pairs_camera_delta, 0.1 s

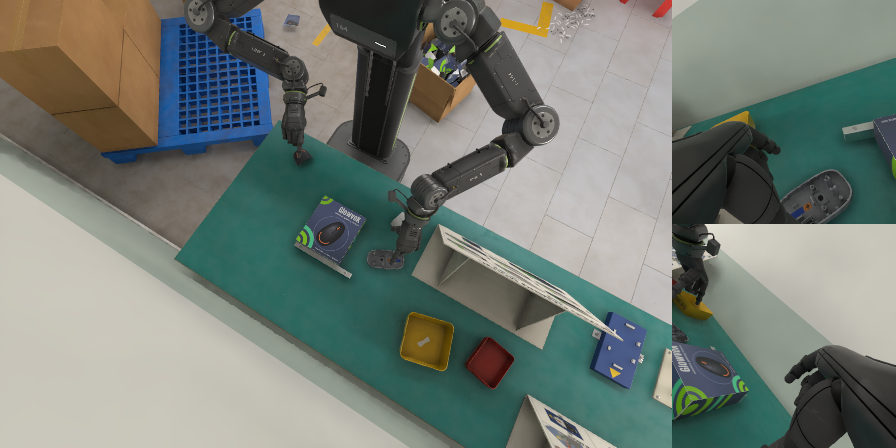R -103 -224 934, -1 76 65, -2 65 -76, 48, tips 13 -2 104, 13 81 104, 6 36 63, -9 34 56, -18 33 51. L 160 61 909, -25 28 93, 9 -95 31, 60, tips 12 10 103, 12 -89 104, 5 -37 62, -8 -33 56, -18 -33 50. Base. Camera 1776, -1 -30 -95

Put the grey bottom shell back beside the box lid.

R: position x=+0 y=+0 z=+0 grip=-1 middle middle_x=+0 middle_y=+0 middle_z=+0 ring ring_x=+0 ring_y=+0 ring_z=+0 little little_x=+0 little_y=+0 little_z=+0 | L: position x=+0 y=+9 z=+14 rotation rx=-0.4 ry=-0.2 rz=+0.0 grip=-14 thumb thumb_x=+0 thumb_y=-10 thumb_z=+3 index index_x=+0 index_y=+9 index_z=+3 middle middle_x=+0 middle_y=+0 middle_z=+0 ring ring_x=+0 ring_y=+0 ring_z=-1 little little_x=+1 little_y=+0 little_z=+0 | base forward=+0 left=+0 turn_left=+0.0
